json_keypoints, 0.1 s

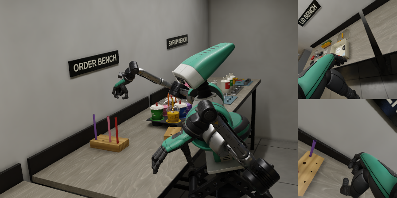R 558 -359 255, -1 0 -100, 88 -47 0, 17, tips 17 24 107, 17 70 107, 6 44 74, -10 40 66, -21 39 59. L 196 521 260, 0 0 -100, -100 0 0, 96, tips 15 12 123, 21 -106 124, 4 -106 125, -13 -107 122, -28 -104 102. Base. Camera 132 1493 751, 13 -96 -26, -99 -12 -5
{"right": {"points": [559.1, -358.9, 374.7, 541.8, -350.6, 254.7, 574.9, -368.2, 254.6], "thumb": [16.9, 24.3, 106.6], "index": [16.9, 69.8, 107.4], "middle": [6.4, 43.8, 74.1], "ring": [-9.5, 40.3, 65.6], "little": [-21.3, 39.2, 59.3]}, "left": {"points": [196.1, 520.8, 380.0, 138.1, 520.8, 260.0, 254.1, 520.8, 260.0], "thumb": [15.1, 12.0, 123.1], "index": [21.1, -105.7, 124.2], "middle": [4.0, -106.2, 125.3], "ring": [-12.6, -106.9, 121.5], "little": [-28.1, -104.4, 102.2]}, "base": [0.0, 0.0, 0.000]}

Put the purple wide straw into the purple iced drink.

{"right": {"points": [607.0, -323.3, 372.3, 590.2, -316.6, 252.2, 624.4, -331.5, 252.4], "thumb": [16.9, 24.4, 106.6], "middle": [6.5, 43.8, 74.2], "ring": [-9.6, 40.4, 65.2], "little": [-20.9, 39.3, 58.9]}, "left": {"points": [196.0, 521.1, 379.9, 138.0, 520.9, 259.9, 254.0, 520.9, 259.9]}, "base": [0.1, -0.1, 0.000]}
